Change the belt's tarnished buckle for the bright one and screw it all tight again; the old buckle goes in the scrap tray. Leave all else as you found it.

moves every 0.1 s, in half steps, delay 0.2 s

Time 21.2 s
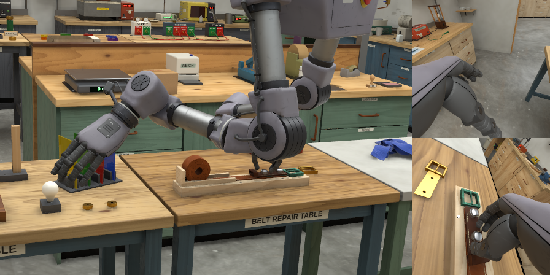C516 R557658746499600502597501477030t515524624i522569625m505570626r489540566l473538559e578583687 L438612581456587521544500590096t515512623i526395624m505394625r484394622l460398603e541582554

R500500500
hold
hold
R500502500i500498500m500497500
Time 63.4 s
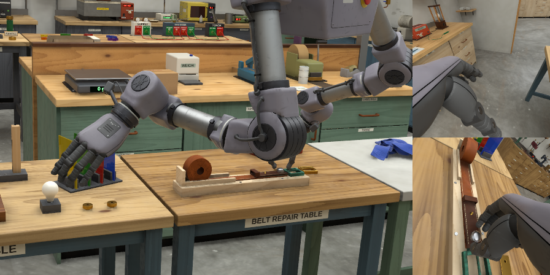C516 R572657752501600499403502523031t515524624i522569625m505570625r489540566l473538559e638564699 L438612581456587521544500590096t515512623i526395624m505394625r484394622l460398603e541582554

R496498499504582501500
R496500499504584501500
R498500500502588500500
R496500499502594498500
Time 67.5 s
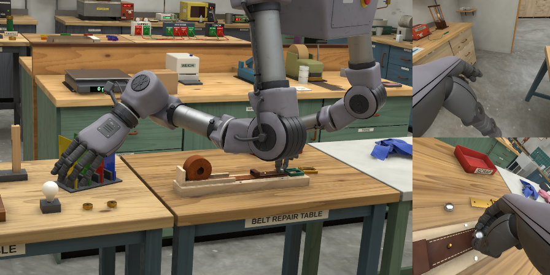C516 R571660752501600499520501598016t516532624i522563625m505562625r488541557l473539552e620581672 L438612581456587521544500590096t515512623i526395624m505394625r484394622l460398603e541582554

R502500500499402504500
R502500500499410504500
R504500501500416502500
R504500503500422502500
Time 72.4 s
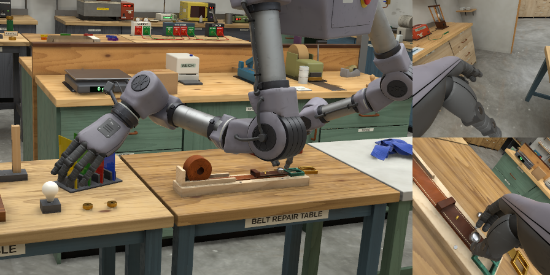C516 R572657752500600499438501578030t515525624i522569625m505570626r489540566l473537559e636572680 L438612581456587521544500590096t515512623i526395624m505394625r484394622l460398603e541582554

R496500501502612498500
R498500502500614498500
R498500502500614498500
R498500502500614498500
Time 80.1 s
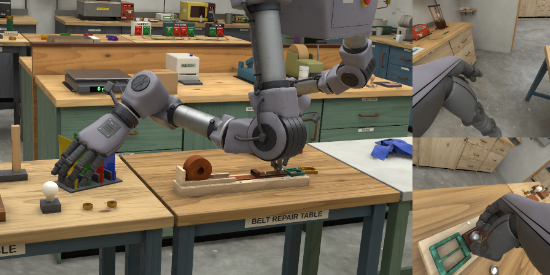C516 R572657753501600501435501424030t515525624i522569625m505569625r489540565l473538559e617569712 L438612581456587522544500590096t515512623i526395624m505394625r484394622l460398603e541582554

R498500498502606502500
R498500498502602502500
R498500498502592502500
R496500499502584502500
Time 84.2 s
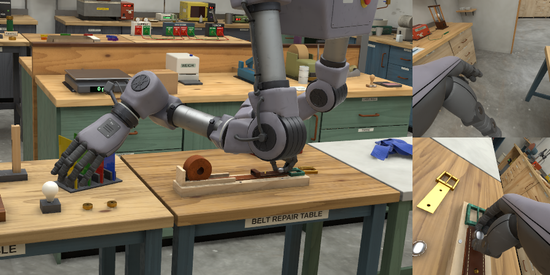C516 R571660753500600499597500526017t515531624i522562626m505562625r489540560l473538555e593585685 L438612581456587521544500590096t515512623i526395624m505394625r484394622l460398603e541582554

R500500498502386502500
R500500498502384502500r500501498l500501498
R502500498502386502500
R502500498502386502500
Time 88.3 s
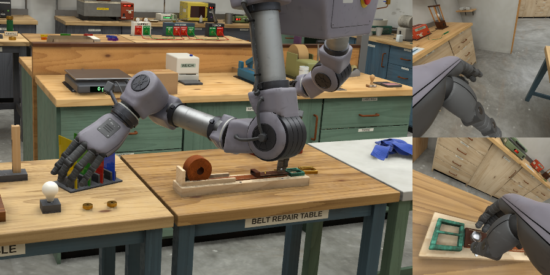C516 R572657753501600500492500400029t515525625i522569626m505569626r488542559l473539554e596573713 L438612581456587521544500590096t515512623i526395624m505394625r484394622l460398603e541582554

R501500496500614502500l500499503
R500500498499614504500r500500502l500499502
R501500496499614504500
R501500496500610502500
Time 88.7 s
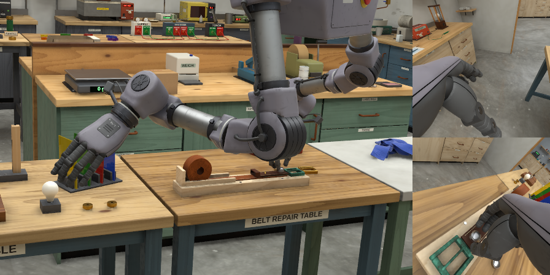C516 R572657753501600500422501437031t515524624i523570626m505569626r489540565l473538559e619568711 L438612581456587522544500590096t515512623i526395624m505394625r484394622l460398603e541582554

R500500498500604502500
R498500498502594502500
R498500498502586502500
R496500497502582500500
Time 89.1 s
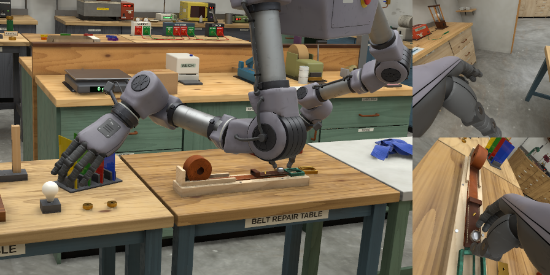C516 R572657753501600499400501508031t515524624i523570626m505569626r489540566l473537559e637563703 L438612581456587521544500590096t515512623i526395624m505394625r484394622l460398603e541582554

R498500500502582500500
R496500499504584501500
R498500500504584501500
R496502499502588500500
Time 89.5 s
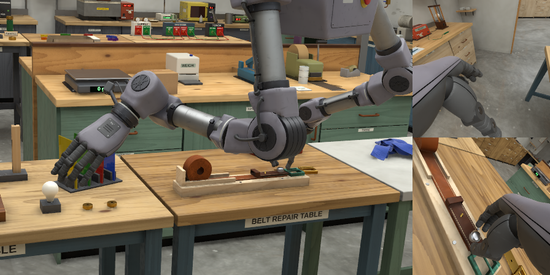C516 R572657752500600498422501562031t515524624i523570626m505569626r489540566l473537559e639568688 L438612581456587521544500590096t515512623i526395624m505394625r484394622l460398603e541582554

R496502499502598498500
R498502500502604498500
R498500502502610498500
R500500502500616498500
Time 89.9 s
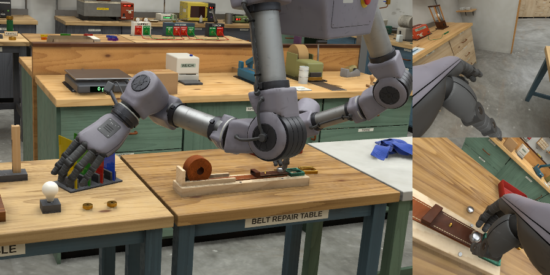C516 R571657752499600499475501597031t515524624i523570626m505569626r489540566l473537559e631576675 L438612581456587521544500590096t515512623i526395624m505394625r484394622l460398603e541582554

R498498502500614498500
R498498502500616498500
R498500502501614496500
R500500502499616496500
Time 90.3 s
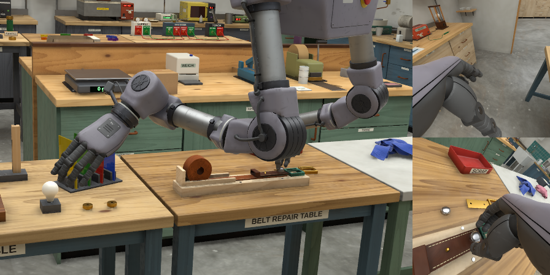C516 R571657753498600500552501585031t515524624i523570626m505569626r489540566l473537559e614583672 L438612581456587521544500590096t515512623i526395624m505394625r484394622l460398603e541582554

R500500502498616498500
R500502502498616498500
R500506500498614498500
R502508500496598497500
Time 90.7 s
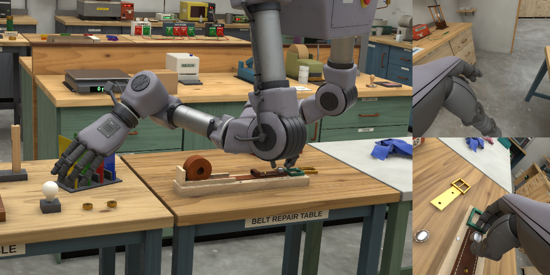C516 R571657753499600501598501520031t515524624i523570626m505569626r489540566l473537559e596585683 L438612581456587521544500590096t515512623i526395624m505394625r484394622l460398603e541582554

R502506500496578499500
R502504500498552500500
hold
hold
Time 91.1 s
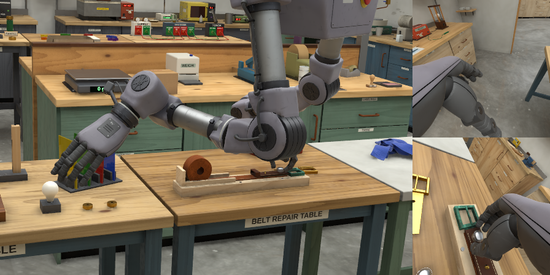C516 R571659753499600500590501457031t515524624i523570626m505569626r489540566l473537559e586581697 L438612582456587521544500590096t515512623i526395624m505394625r484394622l460398603e541582554

hold
R500504500t500502500i500498500m500498500
R498506500t500505500i499494500m500495500
Rt500505500i499494500m500494500
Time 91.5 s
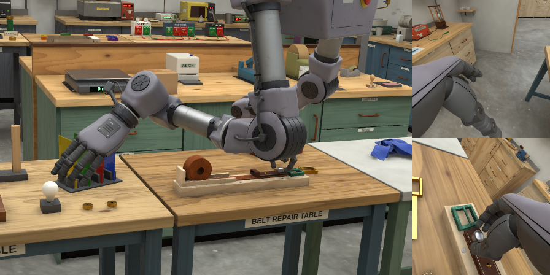C516 R571659753499600500588500453031t515524624i523570626m505569626r489540566l473537559e585580699 L438612581456587521544500590096t515512623i526395624m505394625r484394622l460398603e541582554

Rt500505500i499493500m500494500
Rt500505500i499493500m500499500
R500500500t500504500i500499499m500500499
Rt501503499i500496499m500496499
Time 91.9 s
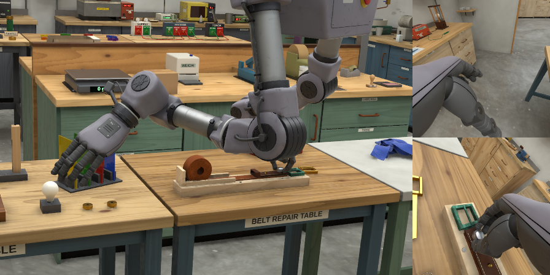C516 R571659753500600500588500453019t514530625i522563627m505564626r489540566l473537559e584580699 L438612581456587521544500590096t515512623i526395624m505394625r484394622l460398603e541582554

R500502500500496500500t501507498i499494498m500493498r500500498l500500498
R500502500500474500500t501508497i499493498r500500497
R498500500500446500500t501509497r500500497l500500497
R496500499500416500500t501510497r500500497
R496500499500398500500t501511497i499493498m500494498r500500497l500500498
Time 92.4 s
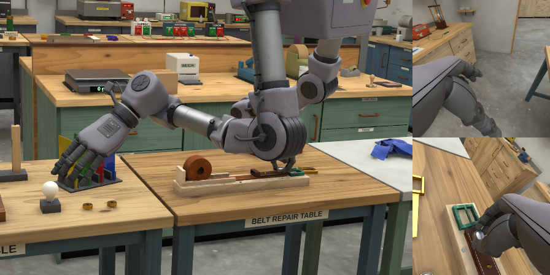C516 R572660753500600500591500460017t515530624i522562626m505562626r489540564l473537558e585581698 L438612581456587521544500590096t515512623i526395624m505394625r484394622l460398603e541582554

R498500498502388500500t501512497r500500497l500500498
R498500498502386500500i499492498r500501497l500500498
R498500498502386500500r500501497l500501498
R500500498502384502500m500494497l500501498
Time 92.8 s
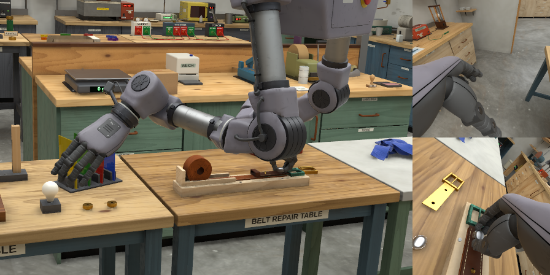C516 R571660753500600499597500526017t515531624i522562626m505562626r489540560l473537555e593585685 L438612581456587521544500590096t515512623i526395624m505394625r484394622l460398603e541582554

R500502498502386502500
R500502498500386502500r500501499l500501498
R500500498500384500500
R502500498502388502500
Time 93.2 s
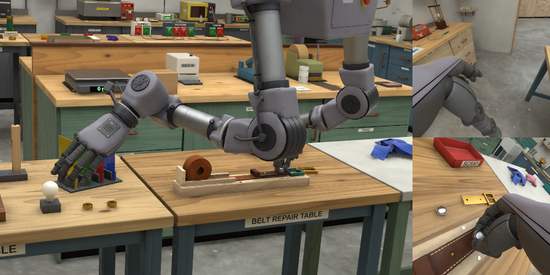C516 R571660753500600499549500587016t515530624i522562626m505562625r488541557l473538553e610584673 L438612581456587521544500590096t515512623i526395624m505394625r484394622l460398603e541582554

R502500498502394502500t500512496m500495498r500501499l500501499
R504500499500402502500
R502500498500408502500
R504500501500416502500
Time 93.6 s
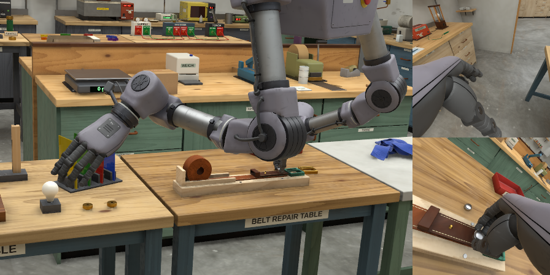C516 R571660752501600500463500593016t515530624i522562626m505562625r488543556l472540551e631576676 L438612581456587521544500590096t515512623i526395624m505394625r484394622l460398603e541582554

R504500501498420502500
R504502503498420500500
R504500501498420500500
R502500500498422502500
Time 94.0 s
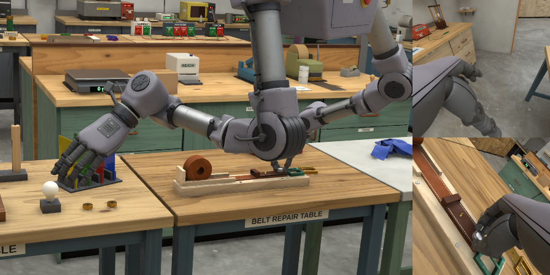C516 R571660752500600500421500562016t515530624i522562626m505562625r488543556l472540551e636571684 L438612581456587521544500590096t515512623i526395624m505394625r484394622l460398603e541582554

R502502500498414500500
R502500502498402500500
R502500502498394502500
R502500502496390501500
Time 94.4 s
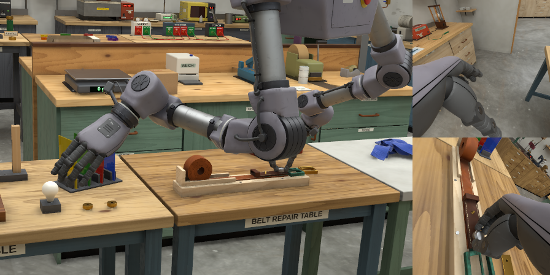C516 R572660752501600501400501509016t515531624i522562626m505562625r488543556l472540551e636566699 L438612581456587521544500590096t515512623i526395624m505394625r484394622l460398603e541582554

R500500502496388499500
R500500502498384500500
R500500502498386498500
R497500504498384498500
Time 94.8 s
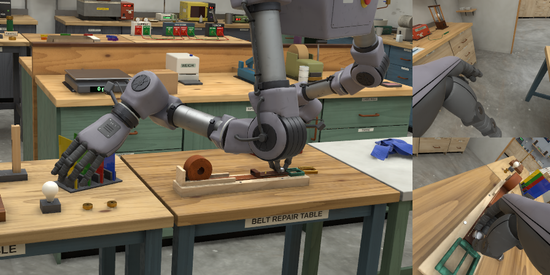C516 R572660753500600501423500436016t514531624i522562626m505562625r488543556l472540551e620569710 L438612581456587521544500590096t515512623i526395624m505394625r484394622l460398603e541582554

R496500501498384498500
R496498501500384498500
R496498501500396498500
R496500501500416498500
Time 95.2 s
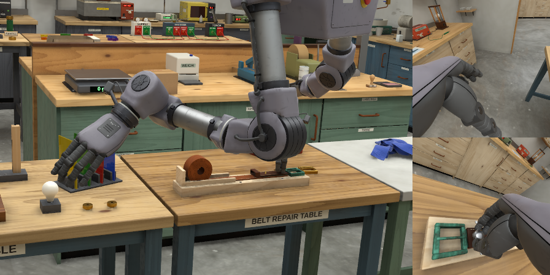C516 R572660753499600500492500400016t514531624i522562626m505562625r488543556l472540551e597573713 L438612581456587521544500590096t515512623i526395624m505394625r484394622l460398603e541582554

R496498501500444498500
R496496499500474498500
R498492500500494498500
R498490500
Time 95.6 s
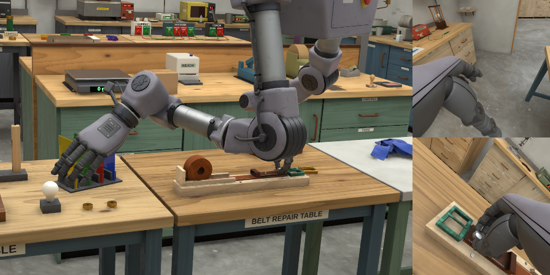C516 R572660753499600500551500414016t514531624i522562626m505562625r488543556l472540551e586576709 L438612581456587521544500590096t515512623i526395624m505394625r484394622l460398603e541582554

R498490500
R500492500
hold
R500498500
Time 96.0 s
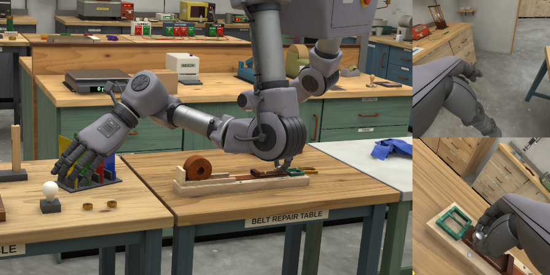C516 R571658753500600500553500415016t514531624i522562626m505562625r488543556l472540551e587576708 L438612581456587521544500590096t515512623i526395624m505394625r484394622l460398603e541582554

hold
hold
R502498498t503512497i499492497
R512488490500506500500
R525480474500514500500
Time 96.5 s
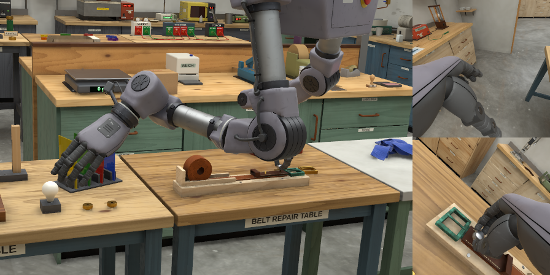C516 R572657753500600500553500415016t514531624i522562626m505562625r488543556l472540551e587576708 L438612581456587521544500590096t515512623i526395624m505394625r484394622l460398603e541582554

R548484448500522500500
R566496429498526500500
R572512419498526500500
R564526426498526502500
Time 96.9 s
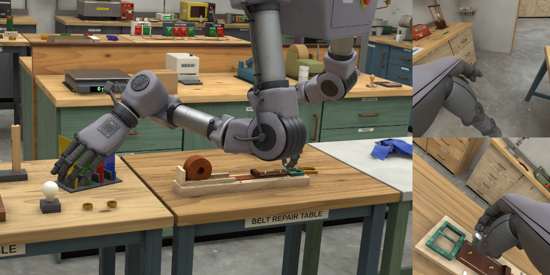C516 R578654746500600501543501410016t515530624i522561625m505562625r488543556l472540551e599577704 L438612582456587521544500590096t515512623i526395624m505394625r484394622l460398603e541582554

R543552451500520502500
R520570479500512500500
R501566494
R498546500
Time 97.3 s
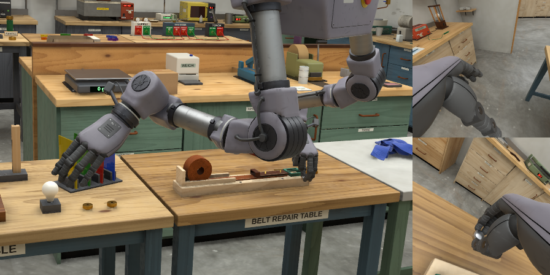C516 R590662733500600500529500404016t515530624i522561625m505562625r488543556l472540551e618576697 L438612581456587521544500590096t515512623i526395624m505394625r484394622l460398603e541582554

R502522500
R500508500
hold
hold
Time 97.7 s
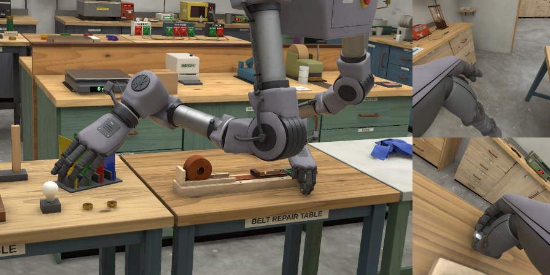C516 R589670733500600500528500404016t515530624i522561625m505562625r488543556l472540551e610579697 L438612581456587521544500590096t515512623i526395624m505394625r484394622l460398603e541582554

Rt500506499i500496499m500498500
Rt500501500i500500501m500500501
Rt501500500i500501500m500501500
Rt501500500
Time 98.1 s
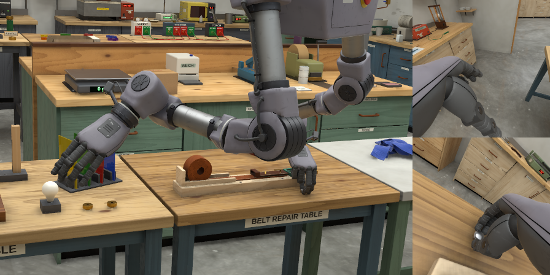C516 R589670733500600500528500404017t514529624i522561625m505562626r488543556l472540551e610579697 L438612581456587521544500590096t515512623i526395624m505394625r484394622l460398603e541582554

Rt500500499i500501499m500501499
Rt500499500i500502500m500502500
Rt500495500i501506500m500506500
Rt500493500i501511500m500507500r500498505l500499504
